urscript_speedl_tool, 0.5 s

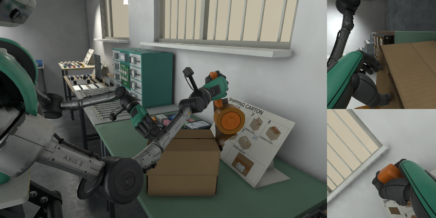R 195 155 851, 5 -2 100, 95 -32 -5, 0, tips 37 68 101, 20 37 78, 6 34 78, -8 28 75, -19 29 76. L -31 370 783, 75 66 -5, 2 5 100, 57, tips 10 -12 124, 17 -83 125, 4 -86 125, -13 -86 121, -28 -89 109. Base. Camera 574, 0 31 95, 100 -1 0

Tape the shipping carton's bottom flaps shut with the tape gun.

speedl(in_tool([0.055, -0.028, -0.001, 0.01, 0.02, -0.16]), a=5) # right
rq_move(255) # right
set_thumb([0.000, 0.000, 0.000]) # right
set_index([0.000, 0.000, 0.000]) # right
set_middle([0.000, 0.000, 0.000]) # right
set_ring([0.000, 0.000, 0.000]) # right
set_little([0.000, 0.000, 0.000]) # right
speedl(in_tool([0.000, 0.000, 0.000, 0.00, 0.00, 0.00]), a=5) # left
rq_move(90) # left
set_thumb([0.000, 0.000, 0.000]) # left
set_index([0.000, 0.000, 0.000]) # left
set_middle([0.000, 0.000, 0.000]) # left
set_ring([0.000, 0.000, 0.000]) # left
set_little([0.000, 0.000, 0.000]) # left
set_base([0.000, 0.000, 0.000])
